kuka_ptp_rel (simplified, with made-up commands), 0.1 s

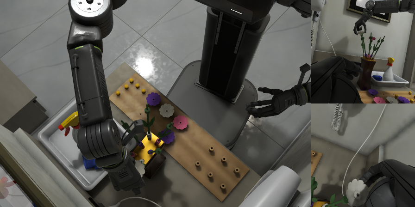R joints 94 3 -97 48 106 -70 -11, 607 30 1106, -25 -20 -95, 53 79 -31, 48, tips 14 9 105, 18 69 106, 3 70 106, -8 34 55, -18 33 50. L joints -55 13 22 115 122 -62 -61, 196 201 925, 15 -87 -47, -91 6 -40, 81, tips 13 11 103, 17 -89 104, 3 -90 106, -11 -90 102, -24 -88 86. Torso joints 834. Base. Camera 687 201 1912, -29 -25 -92, -52 85 -6

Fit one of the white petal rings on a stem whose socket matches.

R: PTP_REL {A1 -0.05, A2 0.36, A3 -0.08, A4 0.83, A5 -0.17, A6 0.26, A7 0.45}
R: GRIP(33.0)
